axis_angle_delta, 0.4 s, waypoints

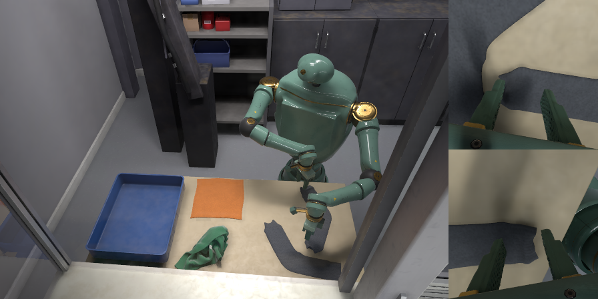R 336 84 72, -2 0 -100, -54 -84 1, 44. L 588 222 78, 1 -1 -100, -100 -6 -1, 44. Base. Camera 1430 375 1334, -60 -41 -68, -53 85 -4

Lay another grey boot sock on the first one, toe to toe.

right position: 0.0 0.0 0.0; rotation: 0.41 -0.49 -0.77 0.1
left position: 0.0 0.0 0.0; rotation: 0.41 -0.91 -0.09 0.1
base: 4.0 -2.9 2.9
